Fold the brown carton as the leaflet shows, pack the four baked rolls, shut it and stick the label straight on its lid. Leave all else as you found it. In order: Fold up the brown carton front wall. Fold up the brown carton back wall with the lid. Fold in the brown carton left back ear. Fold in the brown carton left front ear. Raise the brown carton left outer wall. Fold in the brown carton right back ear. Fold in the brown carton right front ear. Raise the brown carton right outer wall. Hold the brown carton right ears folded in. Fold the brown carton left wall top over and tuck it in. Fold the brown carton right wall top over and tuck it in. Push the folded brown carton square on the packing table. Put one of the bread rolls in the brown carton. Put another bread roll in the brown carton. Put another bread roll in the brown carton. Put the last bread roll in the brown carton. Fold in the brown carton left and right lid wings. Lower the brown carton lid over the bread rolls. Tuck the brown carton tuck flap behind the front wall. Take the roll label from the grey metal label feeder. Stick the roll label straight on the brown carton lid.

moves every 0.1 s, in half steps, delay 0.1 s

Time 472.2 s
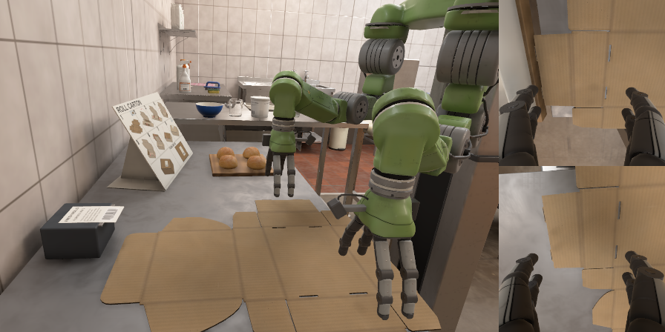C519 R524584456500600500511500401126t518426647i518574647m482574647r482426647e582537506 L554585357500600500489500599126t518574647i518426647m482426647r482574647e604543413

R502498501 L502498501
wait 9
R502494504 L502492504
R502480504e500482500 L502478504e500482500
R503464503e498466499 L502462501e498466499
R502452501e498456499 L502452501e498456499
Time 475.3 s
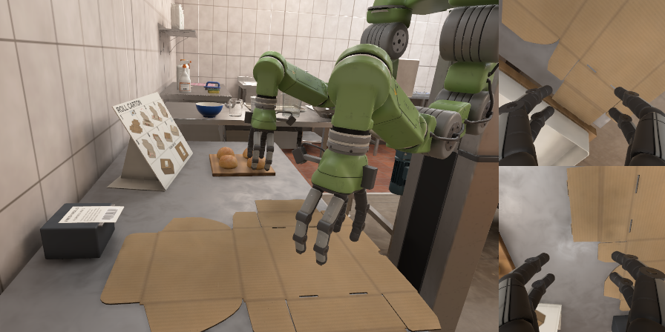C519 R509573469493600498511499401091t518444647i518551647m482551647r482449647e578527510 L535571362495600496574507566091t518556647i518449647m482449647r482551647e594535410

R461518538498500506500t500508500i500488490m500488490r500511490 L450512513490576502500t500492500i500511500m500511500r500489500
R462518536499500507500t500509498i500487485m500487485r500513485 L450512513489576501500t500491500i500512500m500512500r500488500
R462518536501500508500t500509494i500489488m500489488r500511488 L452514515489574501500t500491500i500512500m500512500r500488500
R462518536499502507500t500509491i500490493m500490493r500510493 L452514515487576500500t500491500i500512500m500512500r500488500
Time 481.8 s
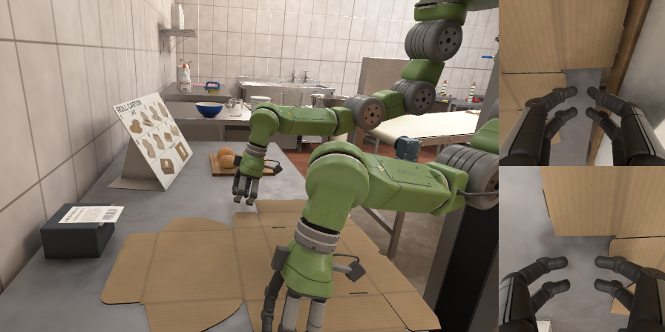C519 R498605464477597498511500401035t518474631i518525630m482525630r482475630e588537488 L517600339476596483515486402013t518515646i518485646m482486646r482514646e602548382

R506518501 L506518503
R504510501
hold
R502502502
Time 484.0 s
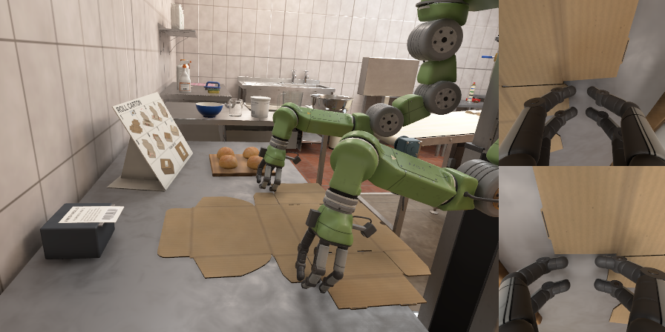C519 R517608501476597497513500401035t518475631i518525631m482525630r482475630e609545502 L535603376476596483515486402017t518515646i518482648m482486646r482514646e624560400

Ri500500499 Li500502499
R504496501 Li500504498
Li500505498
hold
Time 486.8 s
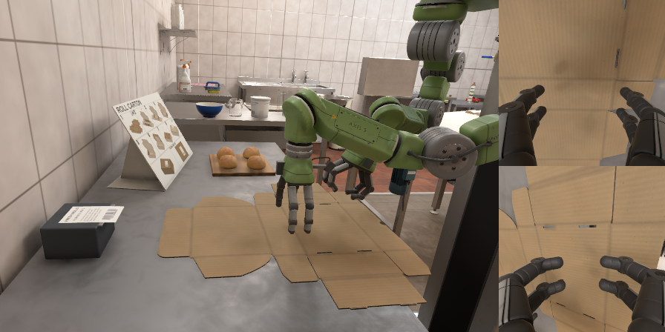C519 R570593459462592495591539512048t518468631i518532630m482532630r482468630e650540515 L531592422500600500513500401114t518565647i518435647m482435647r482565647e605545411

hold
R502498498
hold
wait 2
B496500500
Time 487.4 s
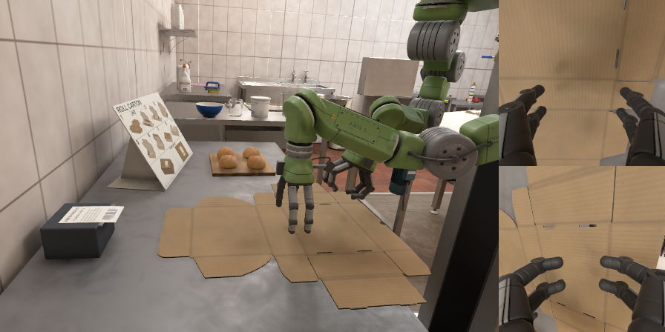C519 R570592459462592495591539512048t518468631i518532630m482532630r482468630e650540515 L531592422500600500513500401114t518565647i518435647m482435647r482565647e605545411

B483500501
B467500501
B456500501
B454499501
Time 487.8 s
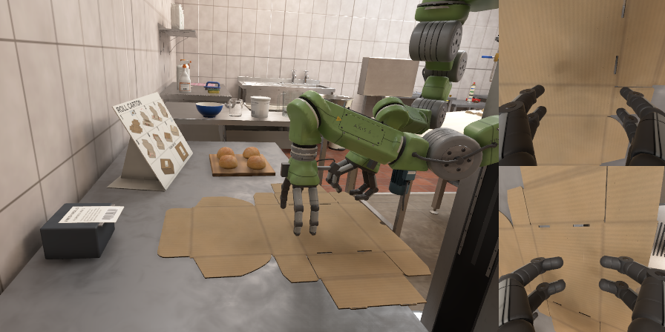C519 R575593459462593495592538512048t518468631i518532630m482532630r482468630e657540516 L536593423501600500514500401114t518565647i518435647m482435647r482565647e613545411

B459499502
B473500501
hold
hold
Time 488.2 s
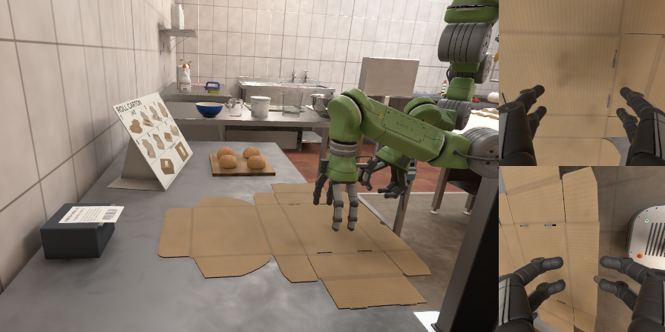C519 R595592462461592494591540513048t518468631i518532630m482532630r482468630e673540518 L556591425499600500514500401114t518565647i518435647m482435647r482565647e629545414

hold
hold
hold
hold
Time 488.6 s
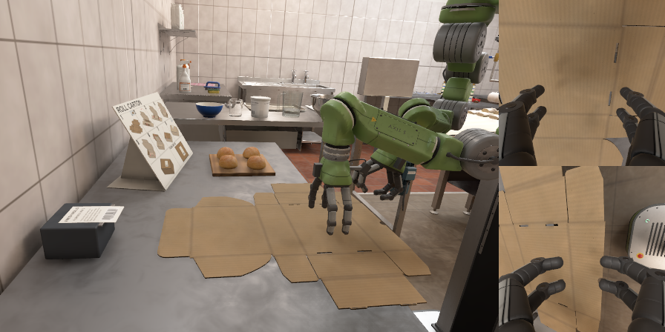C519 R592593461462592495592538513048t518468631i518532630m482532630r482468630e673540518 L553593424500600500514500401114t518565647i518435647m482435647r482565647e629545413

hold
hold
hold
hold
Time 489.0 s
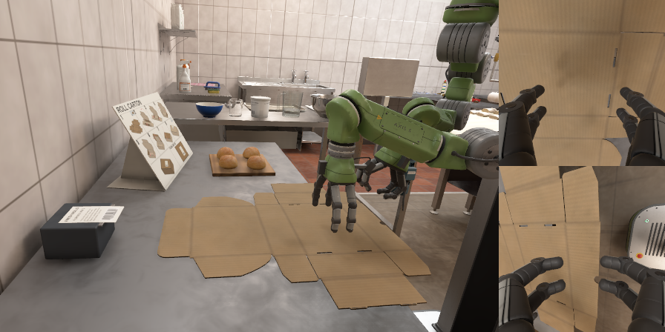C519 R594592462461592495591539513048t518468631i518532630m482532630r482468630e673540518 L555592425499600500514500401114t518565647i518435647m482435647r482565647e629545413

hold
Lt500502500i500498500m500498500r500502500
Lt500505500i500495500m500495500r500505500
Lt500507500i500492500m500493500r500507500
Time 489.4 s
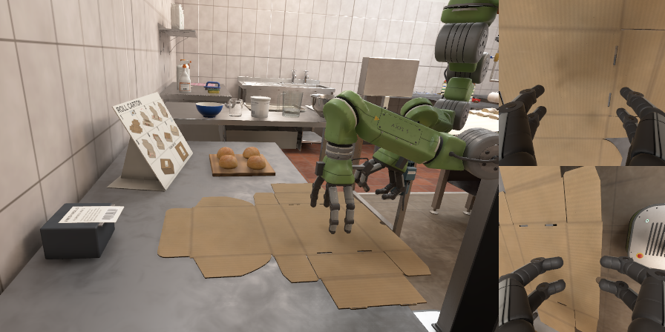C519 R593592461462592495591539513048t518468631i518532630m482532630r482468630e673540518 L554592425500600500514500401115t518566647i518435647m482434647r482566647e629545413

Lt500506500m500494500r500506500
Li500496500
hold
hold
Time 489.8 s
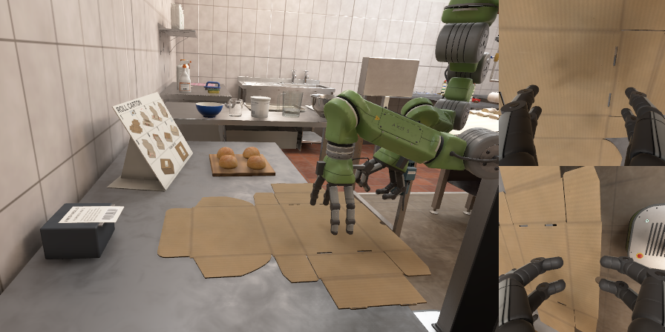C519 R593592461462592495591539513048t518468631i518532630m482532630r482468630e673540518 L554592425500600500514500401126t518573647i518427647m482427647r482573647e629545413

hold
R502528502e500520500 L502522502t500495500i500504500m500504500r500496500e500498500
R500554502 L500546502i500505500m500505500r500495500
R498562502 L498554502t500495500m500505500r500495500
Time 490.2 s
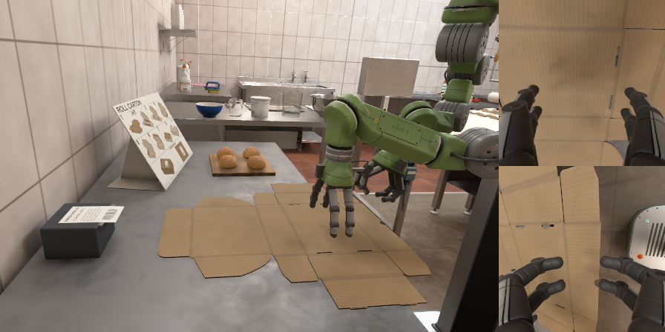C519 R593597462462592495591539513048t518468631i518532630m482532630r482468630e673542518 L554595425500600500514500401126t518571647i518428647m482429647r482571647e629545413

R498558502 L498548502t500497500i500503499m500504500r500496500
R496550501 L500538500t500497500i500503500m500503500r500497500
R494536499 L504530501t500501500i500501500m500501500r500499500
R486520498 L504524501t500492502i500513503m500514503r500487503
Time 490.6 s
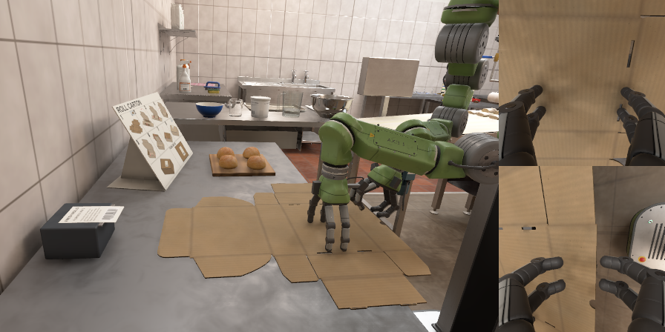C519 R592608462462592495591539513048t518468631i518532630m482532630r482468630e673546518 L554605425500600500514500401117t518566647i518433647m482434647r482566647e629548414

R476508497 L504528499t500481503i500530504m500530503r500470503
R468502496 L504530499t500471502i500542501m500542500r500458500
R469498494 Lt500473502i500539501m500538500r500462500
R474480495501500492500 L506534501499500496500t500480501i500528501m500525500r500469500
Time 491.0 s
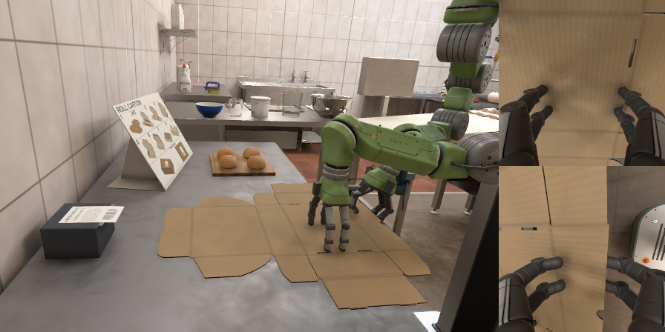C519 R588610461461592495591539513048t518468631i518532630m482532630r482468630e670548514 L553605425498600501514501401100t519560648i518444649m482451649r482560649e629548413

R482460498502500484500 L505536505t500490501i500511501m500504501r500480501
R480450499502500482500m500499500 Lt500496501i500502501m500491501r500488501
R472450498502500482500m500498500 Lt500502500i500497500m500486500r500492500
R464452495502500486500i500497499 Lt500505499i500494500m500483500r500496500
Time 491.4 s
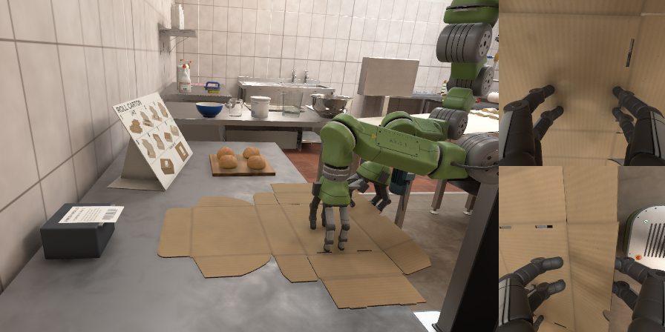C519 R584603461470595496595530513050t518468631i518534631m482534631r482468630e665547509 L553604425499600501515502401088t519554648i518450649m482463648r482559648e629548413

R458458494501500490500m500496499 Lt500507499i500491500m500480500r500498500
R452466494 Lt500508499i500489500m500480500r500499500
R448474493i500496498m500495498 Li500488500m500482500r500501500
R446484493i500495498 Lt499507499i500486499m500487499
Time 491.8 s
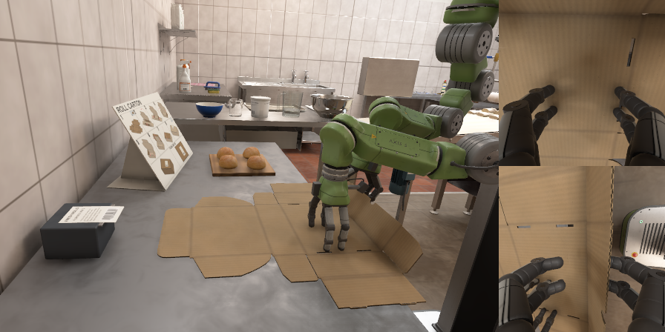C519 R576595460476597497596524513050t518468631i518534632m482535632r482468630e657544503 L553605425499600502514502401091t519558648i518451648m482448649r482560648e629548413

R444492493m500494498 Lt499501500i500494499m500503499r500492500
R450500493i500495498 Lt499505499i500485499m500496499r500502500
R456506494m500494498 Lt500497499i500493499m500505499r500492499
R460512495i500495499
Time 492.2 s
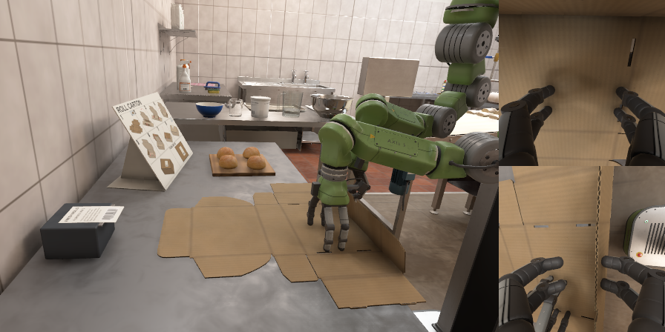C519 R567594458476597497596524513049t518468631i518533630m482534631r482468630e648543498 L553605425500600502515502401092t519559647i518451647m482442648r482561647e628548413

R464512495m500494498 Lt500498500m500504499r500493500
R476508497 Lt500497501
R492504499m500495499
R516494504 Li500494501
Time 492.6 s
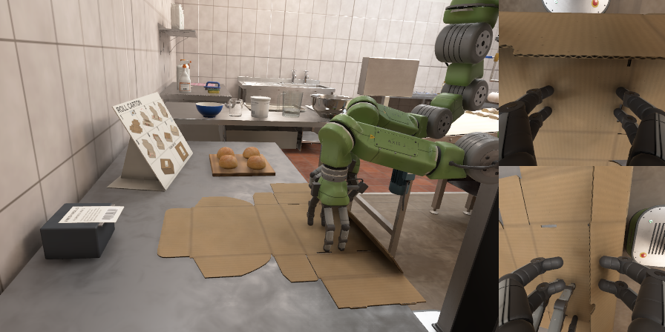C519 R562596457476597497596524513047t518468631i518531630m482531630r482468630e643544496 L553605425500600501514501401092t519558646i518450646m482444646r482560646e628548413

R535488507m500497500
R547490508i500499500
R552498507i500501501m500500501
R552508507i500503501
